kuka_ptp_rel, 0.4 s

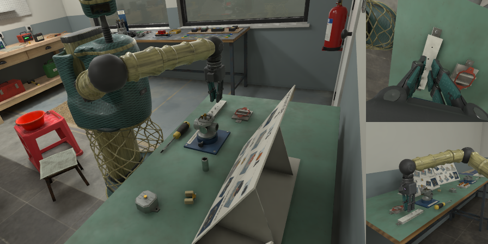R joints 115 32 76 112 -70 -83 -13, 642 -19 69, -1 -1 -100, 100 -2 -1, 16. Torso joints 465. Camera 1047 -978 574, -46 73 -51, 88 46 -13

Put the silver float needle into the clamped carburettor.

PTP_REL {A1 -0.69, A2 -0.06, A3 -0.42, A4 0.53, A5 -1.38, A6 0.80, A7 1.01}
SET_torso({t1 1.1})
